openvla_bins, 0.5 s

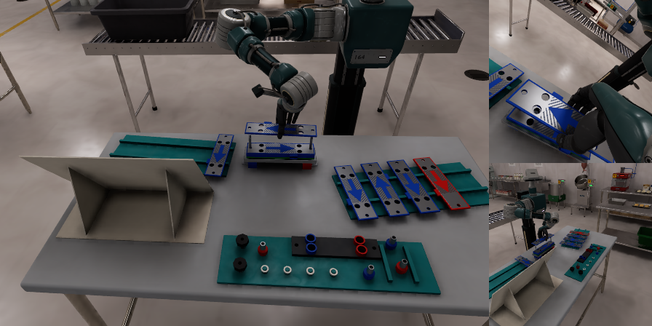R 111 -108 1037, -9 74 67, 7 -66 75, 51, tips 15 14 124, 21 80 125, 4 80 125, -13 79 122, -27 76 109. Base. Camera 751, -4 -75 -66

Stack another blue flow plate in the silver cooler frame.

128 129 130 128 127 126 95 127 128 127 128 128 128 128 128 128 128 128 128 128 128 128 128 128 128
